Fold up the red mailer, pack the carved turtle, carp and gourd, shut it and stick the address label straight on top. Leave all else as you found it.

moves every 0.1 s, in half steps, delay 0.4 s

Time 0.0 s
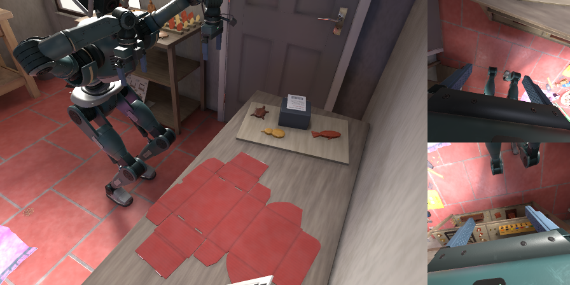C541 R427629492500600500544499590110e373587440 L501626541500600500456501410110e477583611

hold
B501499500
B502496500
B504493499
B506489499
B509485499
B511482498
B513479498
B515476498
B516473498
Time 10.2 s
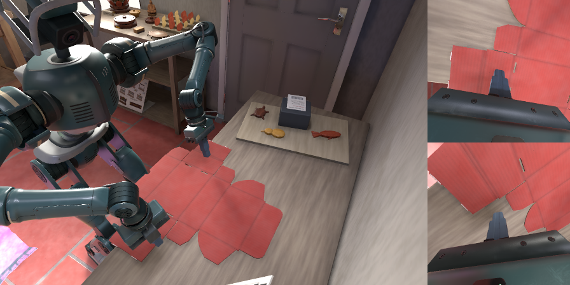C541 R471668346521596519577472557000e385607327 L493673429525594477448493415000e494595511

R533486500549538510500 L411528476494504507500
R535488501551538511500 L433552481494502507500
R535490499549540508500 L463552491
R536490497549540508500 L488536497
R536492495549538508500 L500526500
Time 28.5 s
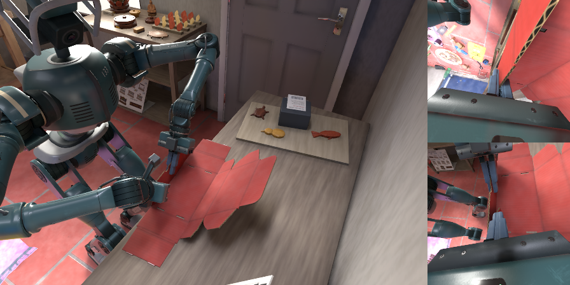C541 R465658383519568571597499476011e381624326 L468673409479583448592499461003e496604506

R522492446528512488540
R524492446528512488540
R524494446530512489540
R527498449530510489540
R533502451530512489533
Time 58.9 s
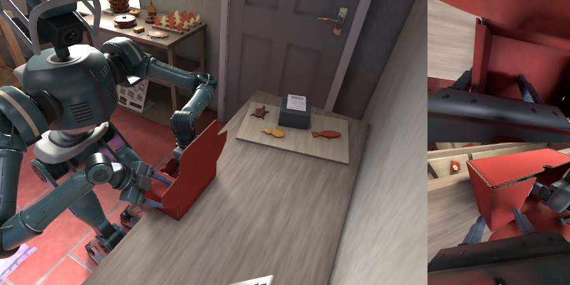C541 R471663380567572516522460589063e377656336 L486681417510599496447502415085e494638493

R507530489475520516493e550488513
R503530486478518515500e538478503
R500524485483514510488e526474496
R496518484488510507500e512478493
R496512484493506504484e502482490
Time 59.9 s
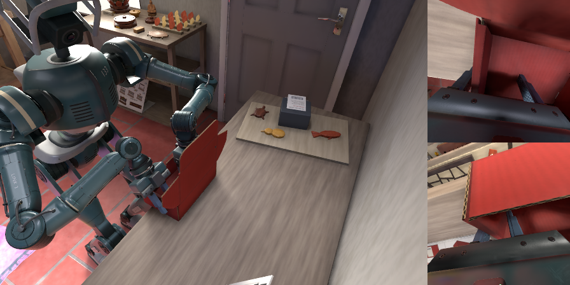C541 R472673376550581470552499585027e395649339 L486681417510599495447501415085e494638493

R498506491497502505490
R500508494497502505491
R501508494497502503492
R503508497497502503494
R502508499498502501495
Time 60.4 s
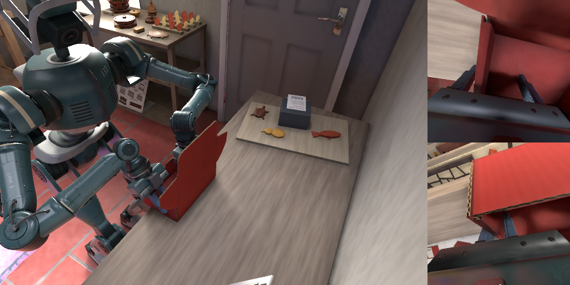C541 R471673375550581471552498585015e393648337 L486681417510599495447501415085e494638493

R502508499500502502495
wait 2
R503514497500502502509
R501520494
R500524494
R498524491
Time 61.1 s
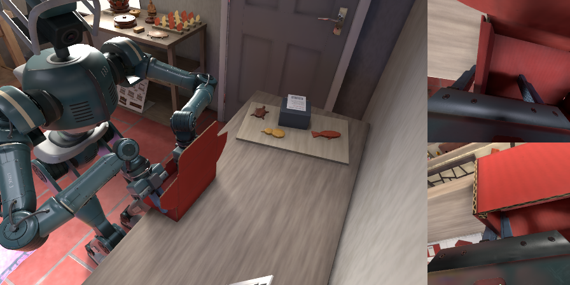C541 R471673374550582470552499585009e394648337 L486681417510599495447501415085e494638493

R496524491
R496526493
R496528493
R498530493
R498534491 L503518505
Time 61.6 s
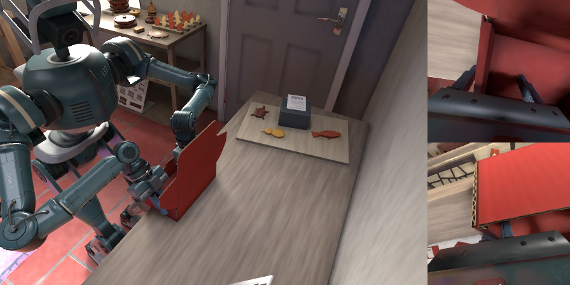C541 R471675374551581471552499586010e392649337 L486681417510599495447501415086e494638493

R498536491
R498536491
hold
hold
hold
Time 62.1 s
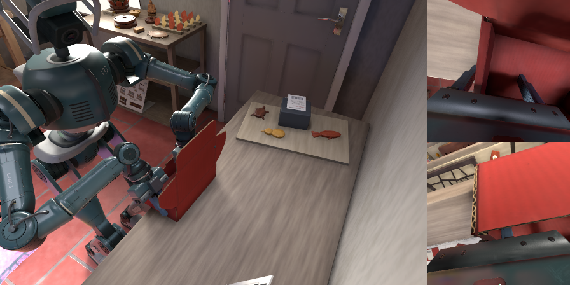C541 R471676374549582471552499585010e392649337 L486681417510599495447501415085e494638493

hold
R498528491496502499490 L503474505
R498524491 L503430505e514434487
R498518491 L501398502e518400494
R500512492 L506398510502500499475e513392505
R500508492496500499500 L519430540e509426539
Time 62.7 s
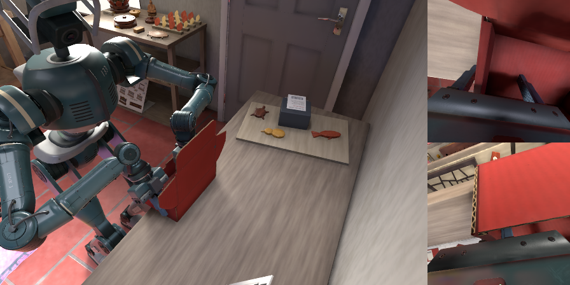C541 R471677374549583471552499585010e392649337 L486680418510599497447502415085e494637492

R503502497 L533462572
R521502514 L541484593498498500500
R540502529499496498500 L544488596496498499500
R548502539e552488523 L544492596496498499500
R550502539499496498500e552480521 L544494596495496497500
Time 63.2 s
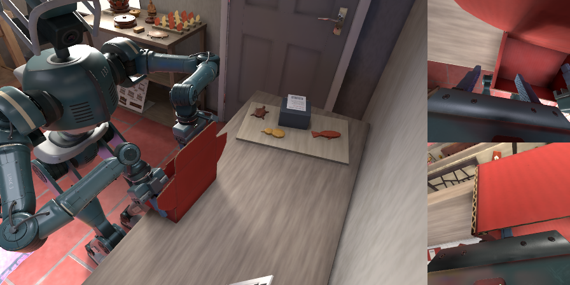C541 R471676373548582470553500585009e393649337 L491658429511599498447504415062e497617500

R550502539499494498500e549488527 L544494596495496497500
R543504535500496500500 L540494588496496499500
R528504521 L525496556498498500500
R510504509
hold
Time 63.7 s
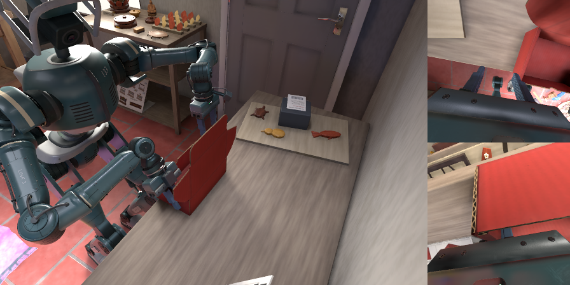C541 R484676383549582471550500587009e405646343 L503655455513599493450501413060e492617529

hold
hold
hold
B500501499
B501504497
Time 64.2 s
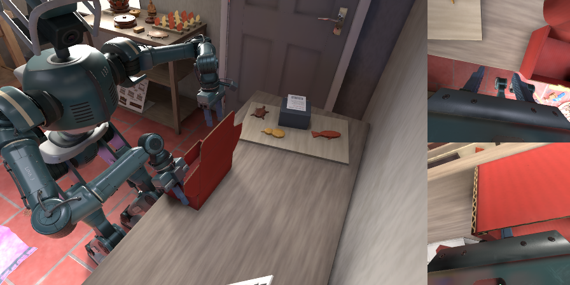C541 R486676385549582472550500587009e408646346 L505655459514599492450500413060e489617536

B502509494
R502502500 B503513491
B503517488
B504521485
B506525483
B507528481
B507531478
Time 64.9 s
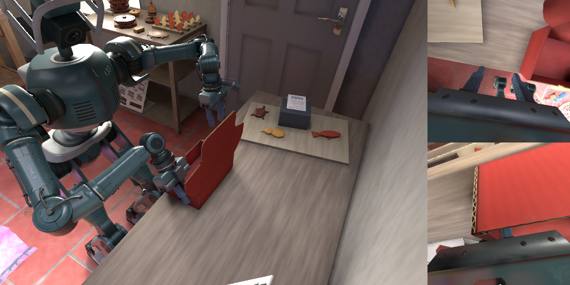C541 R487676386549582471552500586009e409646349 L508655460514599492449500414060e495617537

B507533476
B508535475
B509536474
B509537473
B509537473
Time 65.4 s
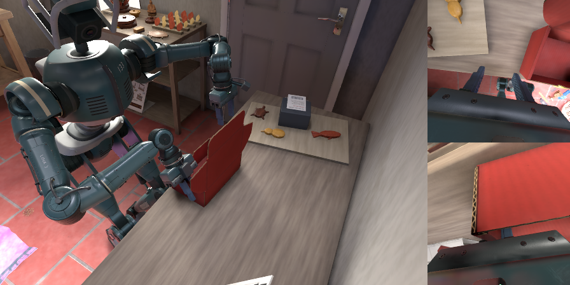C541 R492676389546582467558500582009e411646358 L518655461513599491442500418060e511617540

B509538473
B508537474
B508536475
B508534476
B508532477
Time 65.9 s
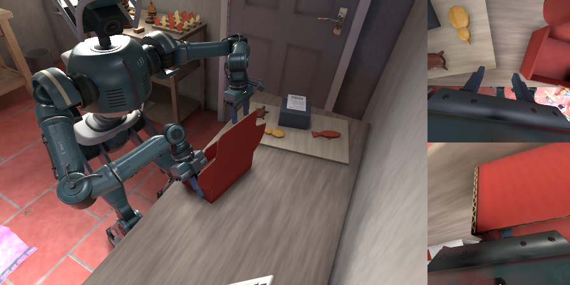C541 R499676393543582463566500576009e416646371 L532655462512599490435500424060e533617541

B507529479
L500500500 B506527481
B505523484
B504519486
B503515489
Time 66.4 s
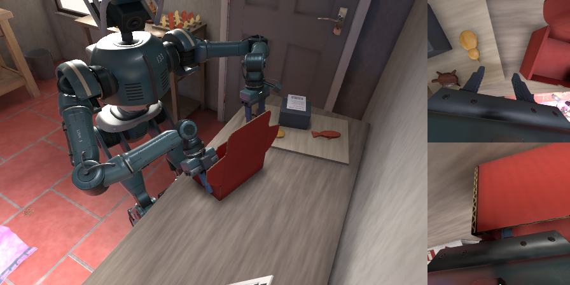C541 R506676396539582459573500569009e421646381 L546655462511599489427500431060e553617540

B502511492
B501506496
hold
hold
hold
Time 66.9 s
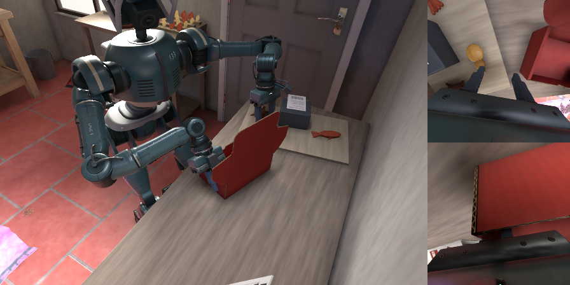C541 R510676398537582457576500565009e424646387 L553655462510599488424500435060e563617539

hold
R500498500500500500500 L500500525500482500509
R500496498500500500513 L498500549500464500500
R500488494498502500500 L499500553500450500500
R497478489 L499500547500442500500
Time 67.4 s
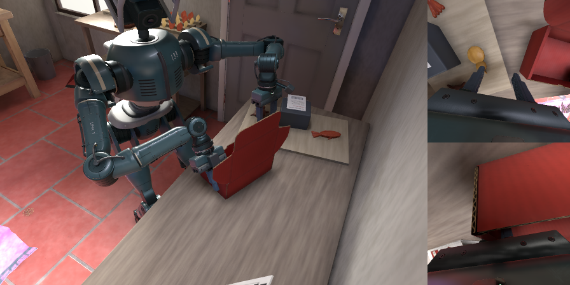C541 R510676398537582457576500565009e424646387 L553655462511599488425500434060e564617539

R495458495498502500500e503462486 L498500541500438500500
R492434506e508444484 L498500541500438500500
R488424514e508434484 L498500541500438502500
R486430513504502499533e503442486 L498500541500438502500
R482456508526510496500 L498500541502438500500
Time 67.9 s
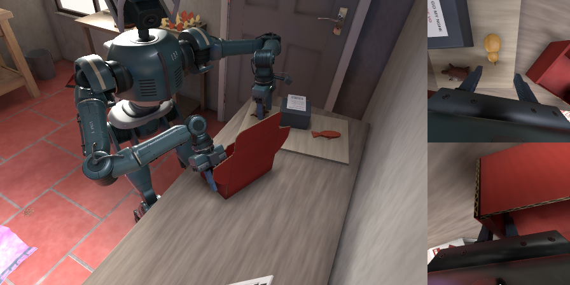C541 R510671397536582456577500564022e424642385 L553655474515599494461500408069e562617549

R479480503549518496500 L498498541502438500500
R475490500561522495500 L496500540500438500500
R475490500562524493500 L498500541500438500500
R475490500561524495500 L498500541500438500500
R477488500561524495500 L496500540500438500500
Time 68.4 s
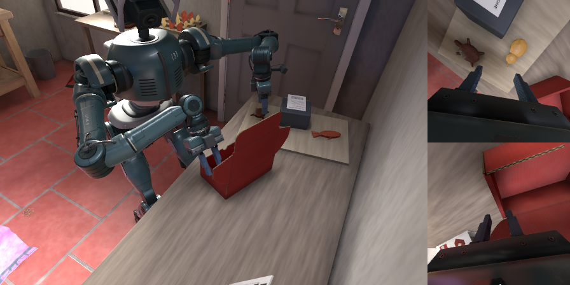C541 R505657399535588469581488557043e422632382 L552655485515599503518500402069e560616555

R478488499561522495500 L496500540500438500500
R478488497562522493500 L497500538500442502500
R481488495561524495500 L496500524500464502500
R481486495561524495500
R481486493559522494500
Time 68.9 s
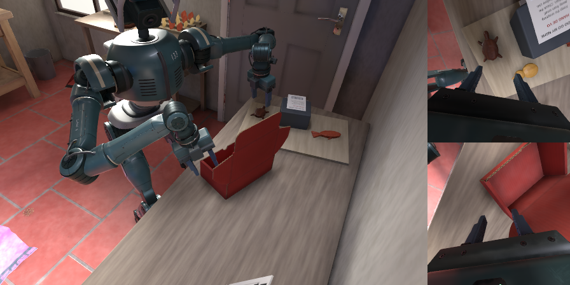C541 R498653399539590519589457518055e411639381 L551655497511599511573500432069e557616563

R482486489560522492500
R483484487562524493500
R483484487561524495500
R483484485561522495500
R485484486559522494500
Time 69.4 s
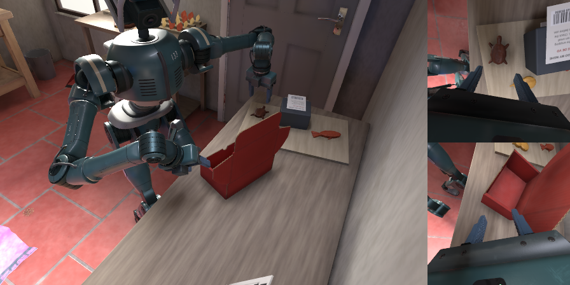C541 R493649397552565555585455472055e400647383 L551655499509599512580500440069e556616565

R485484484559522494500
R484482482562524493500
R483482479562524493500
R484484480555522493500
R491490487536512497500
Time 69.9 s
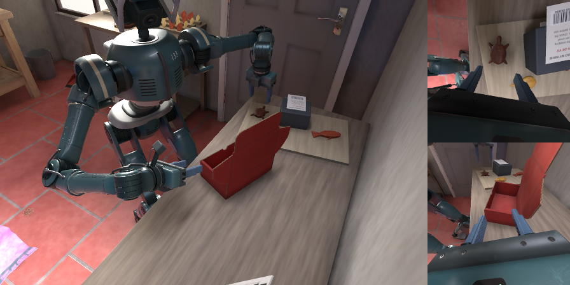C541 R488644392568525569573478435055e390656389 L551655499509599512580500439069e556616565

R497496497513504499500
hold
hold
hold
L512540519500486500500
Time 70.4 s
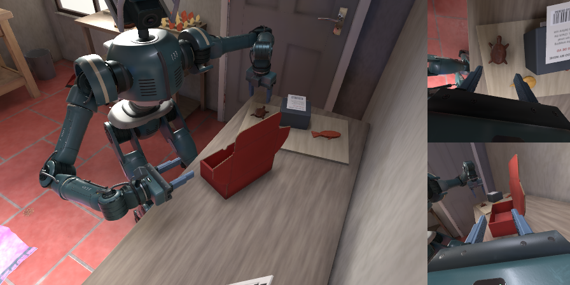C541 R486641388577500563563501423055e383662394 L551655499509599512580500439069e556616565

L522582536500474500500
L519602538500474500500
L512600526500482500500
R500500498 L507576514500490500500
L505546505
L501522502
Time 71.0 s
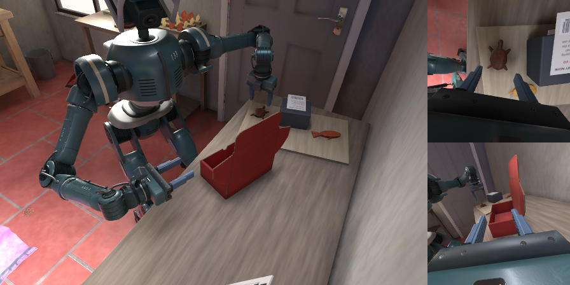C541 R486641389577500564564500423055e383662395 L554666504508599513586500449069e552617572

hold
hold
hold
L500508502
L500502502502500499496
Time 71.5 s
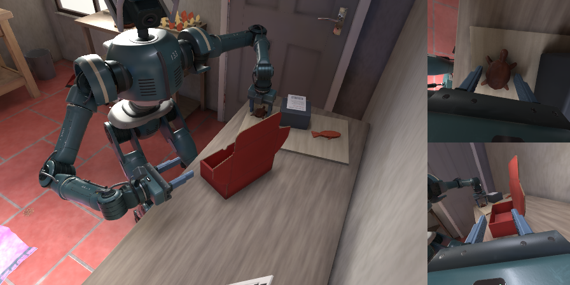C541 R485641388577500564564500423055e383662394 L555679507507599513589500455069e550618574

L500500502
hold
L500500500
hold
L500500498500500500496
hold
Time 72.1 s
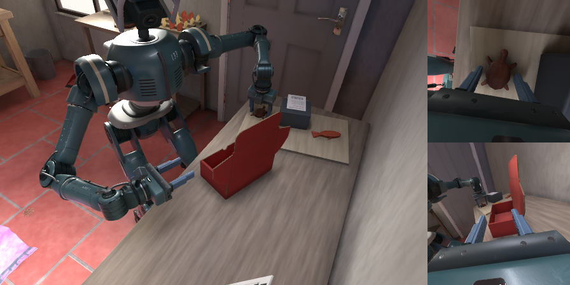C541 R486641388577500564564500423055e383662394 L555679507507599514590500455069e551618574

L500500500500500500496
hold
L500500500500500500496
hold
L500500500500500500496
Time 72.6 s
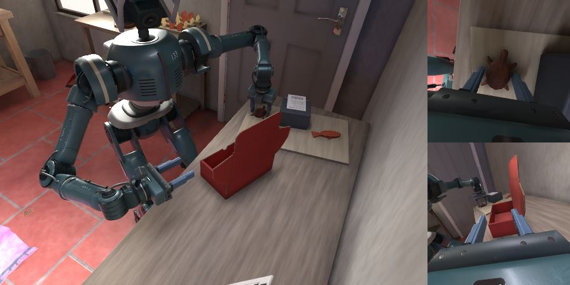C541 R486641388577500564564500423055e383662394 L555679507507599514589500455057e551618574

hold
L500500500500500500496
hold
hold
hold
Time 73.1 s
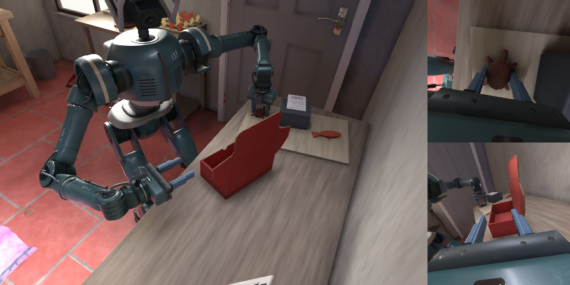C541 R486641388577500564564500423055e383662394 L555679507507599514590500455050e551618574

hold
L500454500
L500408500500504500500
L496396491500526500500
L491408477500548500500
Re500502500 L484434451500560500500e532494448
L473464427500564500500e542496422
L468486414502566500500e542496407
L465498409500564500500
